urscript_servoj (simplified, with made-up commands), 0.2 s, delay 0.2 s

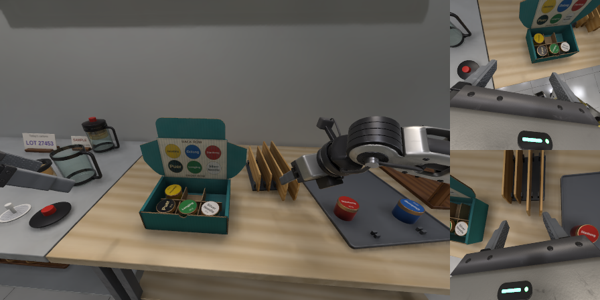R joints 96 65 -90 126 -114 69 54, 470 -215 135, 59 13 -80, 21 -98 -1, 71. L joints 25 76 13 130 -84 88 13, 380 294 237, 55 -32 -77, -50 -86 0, 110. Torso joints 317. Base. Camera 131 -5 416, 87 -5 -49, -5 -100 0
right: servoj([1.6786, 1.1424, -1.5771, 2.2036, -1.9823, 1.1991, 0.9361])
right: rq_move(91)
left: servoj([0.4299, 1.3289, 0.2281, 2.2651, -1.4739, 1.5444, 0.2273])
left: rq_move(0)
set_torso([0.317])
set_base([0.000, 0.000, 0.0000])

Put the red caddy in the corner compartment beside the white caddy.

right: servoj([1.7113, 1.3841, -1.6102, 2.2080, -1.9965, 1.2477, 0.9720])
left: servoj([0.4300, 1.3296, 0.2279, 2.2662, -1.4745, 1.5444, 0.2283])
